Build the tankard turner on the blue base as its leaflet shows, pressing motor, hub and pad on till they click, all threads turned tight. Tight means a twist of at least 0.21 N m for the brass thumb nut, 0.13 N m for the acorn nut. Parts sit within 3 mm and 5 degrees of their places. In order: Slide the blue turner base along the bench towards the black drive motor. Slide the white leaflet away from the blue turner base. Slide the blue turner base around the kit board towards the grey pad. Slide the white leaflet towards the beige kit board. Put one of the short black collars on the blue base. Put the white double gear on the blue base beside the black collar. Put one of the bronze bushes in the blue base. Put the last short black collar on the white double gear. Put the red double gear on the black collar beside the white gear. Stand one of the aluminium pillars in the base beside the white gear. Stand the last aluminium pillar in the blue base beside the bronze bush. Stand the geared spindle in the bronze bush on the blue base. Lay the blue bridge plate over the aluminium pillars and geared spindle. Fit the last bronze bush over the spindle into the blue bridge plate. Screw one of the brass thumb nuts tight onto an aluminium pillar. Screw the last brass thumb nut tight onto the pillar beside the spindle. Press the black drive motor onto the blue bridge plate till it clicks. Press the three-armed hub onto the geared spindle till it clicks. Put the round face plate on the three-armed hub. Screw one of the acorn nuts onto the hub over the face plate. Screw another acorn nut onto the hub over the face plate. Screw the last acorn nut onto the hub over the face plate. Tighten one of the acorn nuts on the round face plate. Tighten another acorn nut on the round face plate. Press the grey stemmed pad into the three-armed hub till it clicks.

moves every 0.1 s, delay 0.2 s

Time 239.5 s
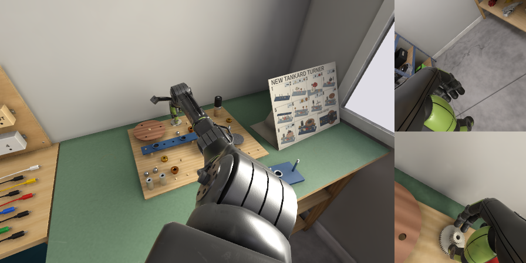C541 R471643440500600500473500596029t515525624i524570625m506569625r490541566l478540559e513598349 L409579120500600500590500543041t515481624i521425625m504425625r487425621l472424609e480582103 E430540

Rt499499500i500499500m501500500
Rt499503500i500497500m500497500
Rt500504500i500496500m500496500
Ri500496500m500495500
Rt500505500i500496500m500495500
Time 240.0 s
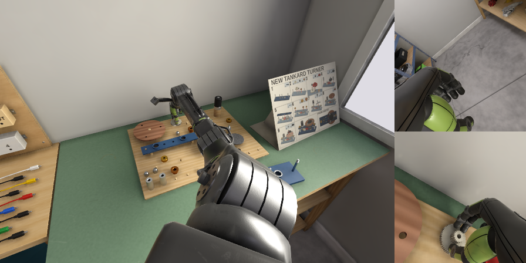C541 R472643440500600500473500596023t515528624i524566625m506566625r490541566l478540559e513598349 L409579120500600500590500543041t515481624i521425625m504425625r487425621l472424609e480582103 E430540

R500499500t500504500i500496500m500495500
Rt500504500i500496500m500495500
Rt500500499i500495500m500498500
Ri500495500m500501500
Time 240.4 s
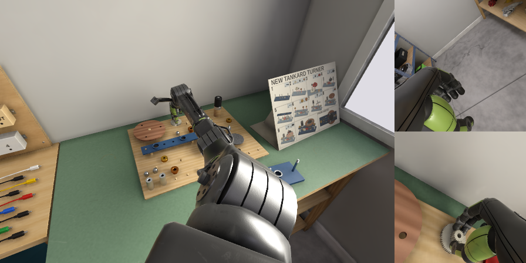C541 R472643440500600500473500596015t515532625i524562625m506561626r490541566l478540559e513598349 L409579120500600500590500543041t515481624i521425625m504425625r487425621l472424609e480582103 E430540

Rt500504499i500499500m500498499
Rt501512497i499498499m500495498r500500498l501500499
Rt501514497m500494498r500500497l501500497
Ri499496498
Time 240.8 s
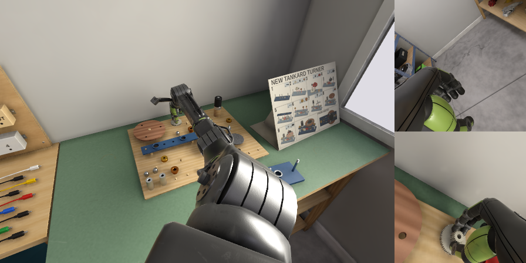C541 R472643440500600500473500596013t515532624i524560626m506560625r490541566l479540559e513598349 L409579120500600500590500543041t515481624i521425625m504425625r487425621l472424609e480582103 E430540

Rt501512497i499495498m500493497r500500497
Ri499494498r500500497l500500498
Rl500500498
Rr500500497l500501498
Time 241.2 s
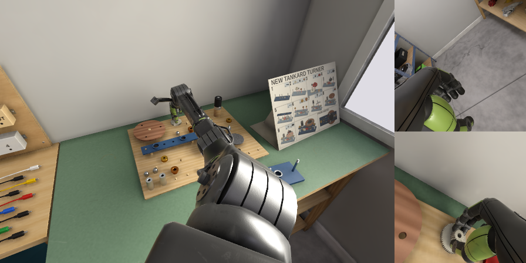C541 R472643440500600500473500596012t515534624i524560625m507560625r490540561l479540555e513598349 L409579120500600500590500543041t515481624i521425625m504425625r487425621l472424609e480582103 E430540

R500491499
R501481499i499495498r500501497l500501498
R512477492500499500500
R527479481500498500500
R539484472500496500500t501513496m499492497r499501498l500501498
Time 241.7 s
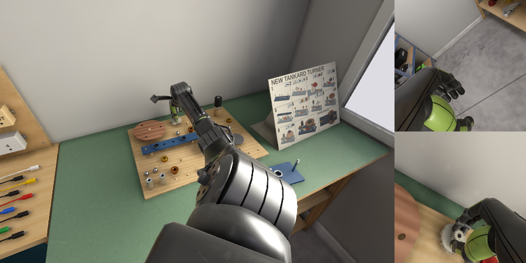C541 R472638440500600500473500596012t515533624i523560625m507560625r490541558l479541553e516598349 L409579120500600500590500543041t515481624i521425625m504425625r487425621l472424609e480582103 E430540

R545489468500495500500t501515495i499494498e542519478
R548492467499495500500t501517494i499493498m499491496
R547493467499495500500r500502499
R546493467499495499500
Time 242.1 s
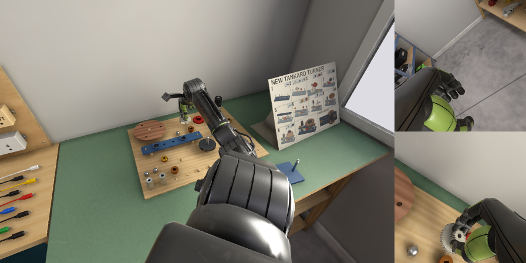C541 R489632428500600501468499595011t515534624i524560625m506560625r490542556l478542551e534606340 L409579120500600500590501543041t515481624i521425625m504425625r487425621l472424609e480582103 E430540

R546493465499495499500t501516495
R544493463499495500500
R542493461499495500500
R540493459499495499500
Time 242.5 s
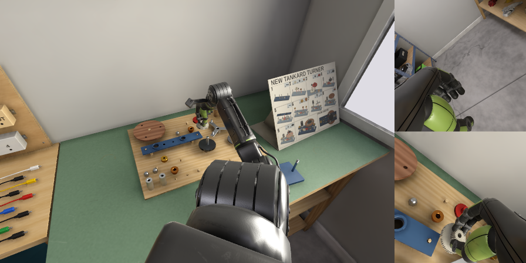C541 R510629414500600501461499592011t516534624i524560625m506560625r490543556l478542551e548613327 L409579120500600500590500543041t515481624i521425625m504425625r487425621l472424609e480582103 E430540

R538494456499495499500
R535494455499495500500
R532494453499495500500
R530494451499495500500
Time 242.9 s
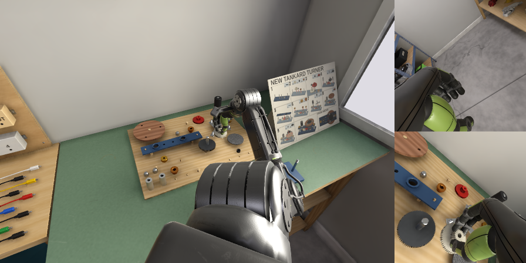C540 R527626396500600501455499589011t516534624i524560625m506560625r490543556l478542551e557616312 L409579120500600500590501543041t515481624i521425625m504425625r487425621l472424609e479582103 E430540

R528494450499495500500
R527494450499495500500
R527494450499495500500
R526494453499495500500
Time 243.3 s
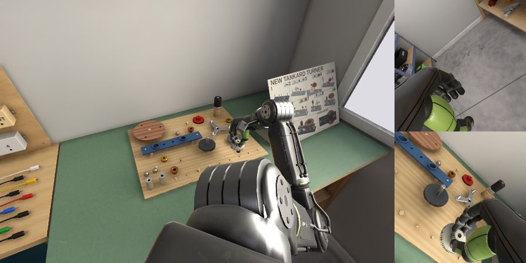C540 R540623375500600501449499586011t516534624i524560625m506560625r490543556l478542551e563618293 L409579120499600500590501543041t515481624i521425625m504425625r487425621l472424609e479582103 E430540

R524495457499496500500
R516502471499497500500
R507510486
R502510496t500514495
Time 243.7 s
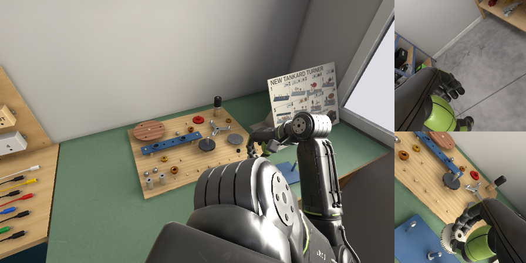C540 R551621356500600501444499583011t516534624i524560625m506560625r490543556l478542551e565617278 L408579120500600500590500543041t515481624i521425625m504425625r487425621l472424609e479582104 E430540

Rt500510497i499495499m500493497
R499501501499500500500
hold
R500500501i499495498
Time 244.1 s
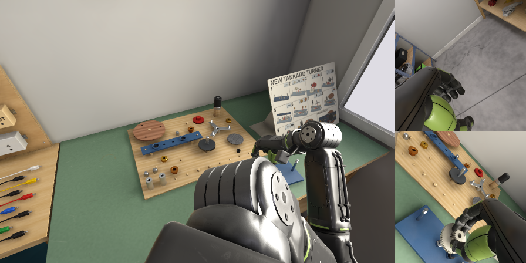C540 R552624353500600501443500582011t515534624i524560625m506560625r490543556l478542551e564618275 L408579120500600500590500543041t515481624i521425625m504425625r487425621l472424609e479582104 E430540

hold
hold
R499502501
R499505501
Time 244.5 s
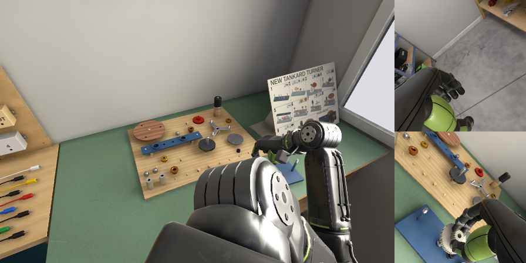C540 R552624353500600500443500582011t515533624i524560625m506560625r490543556l478542551e564618275 L408579120500600500590500543041t515481624i521425625m504425625r487425621l472424609e479582104 E430540

R500506501501500500500
R500506501e494505498
R500505501
R499505501
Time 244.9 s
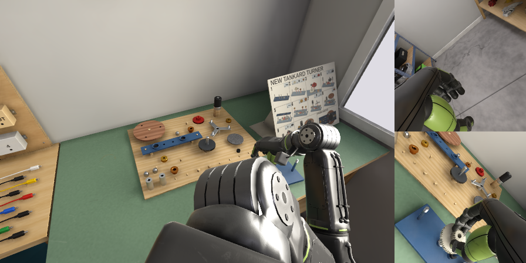C540 R553626353500600501443499582011t515533624i524560625m506560625r490543556l478542551e563619274 L408579120500600500590500543041t515481624i521425625m504425625r487425621l472424609e479582104 E430540

R499505501
R499506501
R499506501
R499505501
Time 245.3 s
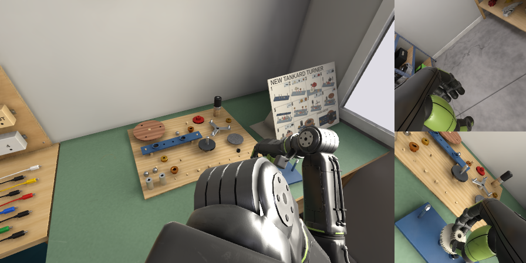C540 R553628353500600501443499582011t515533624i524560625m506560625r490543556l478542551e561620273 L408579120500600500590500543041t515481624i521425625m504425625r487425621l472424609e479582104 E430540

R500505501
R500505501
R499505501
R499506501
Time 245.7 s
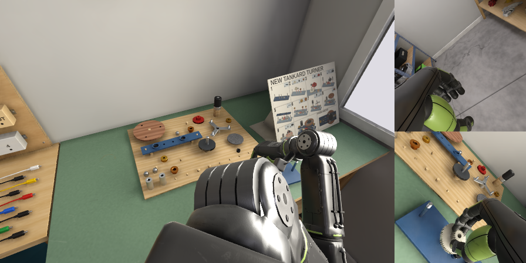C540 R553631353500600501443499582011t515533624i524560625m506560625r490543556l478542551e560620272 L408579120500600500590500543041t515481624i521425625m504425625r487425621l472424609e479582104 E430540

R499506501
R500505501
R500505501
R499506501
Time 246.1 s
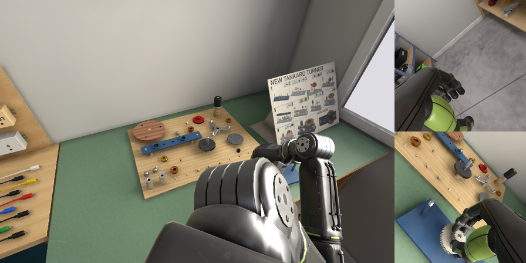C540 R552633354500600501443499582011t515533624i524560625m506560625r490543556l478542551e559621272 L408579120500600500590500543041t515481624i521425625m504425625r487425621l472424609e479582104 E430540

R499506501
R499505501
R499505501
R499505501
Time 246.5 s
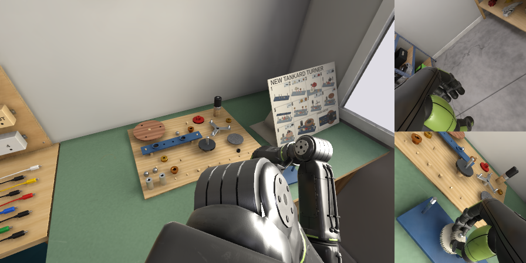C540 R553636354500600501443499582011t515533624i524560625m506560625r490543556l478542551e558622271 L408579120500600500590500543041t515481624i521425625m504425625r487425621l472424609e479582104 E430540

R500505501e493504500
R500505501e492506501
R500506501e493505500
R499500501t500513496m500492497e500499500
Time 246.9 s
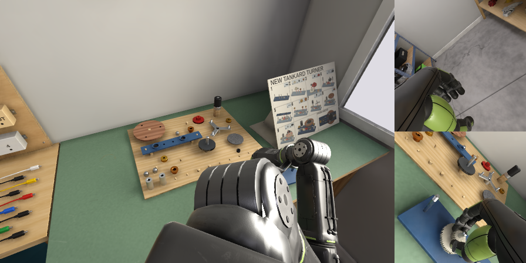C540 R552638354500600501443499582011t515533624i524560625m506560625r490543556l478542551e556623271 L408579120500600500590500543041t515481624i521425625m504425625r487425621l472424609e479582104 E430540

Rt500514495i499495498m500492496e502498498
hold
hold
Rt501514496
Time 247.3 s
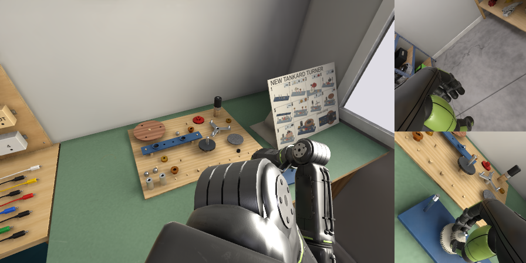C540 R552639354500600501443499582011t515533624i524560625m507560625r490543556l478542551e556623271 L408579120500600500590500543041t515481624i521425625m504425625r487425621l472424609e479582104 E430540

hold
Rt501511497m499493497
Rt500505499i500498500m500497499
R500500501t500499500i500501500m500501500
Rt500497500i500503500m500503500
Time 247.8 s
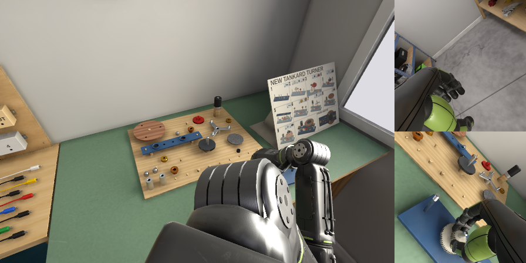C540 R552639354500600501443499582011t515533624i524560625m506560625r490543556l478542551e556623271 L408579120500600500590500543041t515481624i521425625m504425625r487425621l472424609e479582104 E430540

Rt500495500i500505500m500505500
Rt500485500i500515500m500515500r500498504l500499503
Rt500481499i500516500m500516500
Rt500481499i500514500m500511500r500498507l501498506
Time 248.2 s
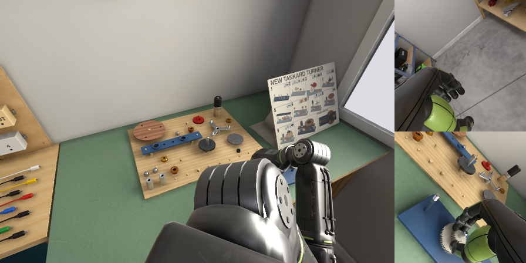C540 R553639354500600501443499582019t515530624i524564625m506564625r490543556l478542551e556623271 L408579120500600500590500543041t515481624i521425625m504425625r487425621l472424609e479582104 E430540

Rt500493499i500505500r500500504l500499503
Rt500501500r500500504l500500503
Rt500504501r500500502l500500502
Rr500500502
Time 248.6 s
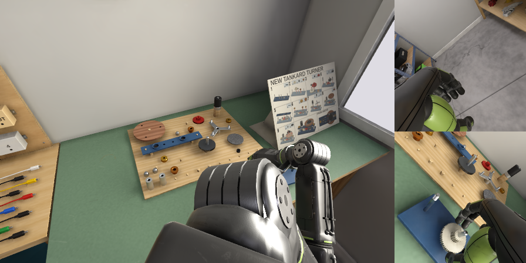C540 R553639354500600501443499582051t515512624i524579625m506578625r490541562l478540556e556623271 L408579120500600500590500543041t515481624i521425625m504425625r487425621l472424609e479582104 E430540

R499499501r500500502
R499492501t500501500l501500501
R499483502r500499501
R497476509500499500500r500499501
